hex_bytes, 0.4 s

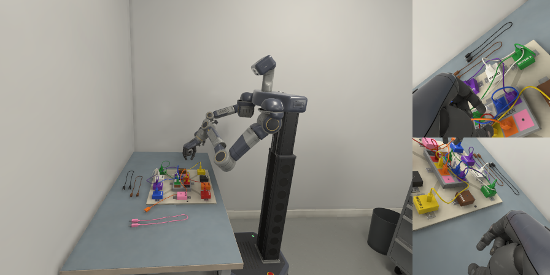R -10 523 1651, 9 99 -12, -75 -1 -66, 11, tips 15 28 124, 15 65 126, 6 44 74, -10 41 66, -22 39 59. L -83 519 1329, 0 100 -1, 98 0 20, 9, tips 14 -30 124, 15 -64 125, 6 -44 74, -10 -40 66, -21 -39 60. Base. Camera 1485, 1 27 96, 100 -5 0

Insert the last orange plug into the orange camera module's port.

81880C7F8800800800E208008008008008008008008008008008008008008008007E68007FD800800800E7B8008008008008008008008008008008008008008008007A6C407F9
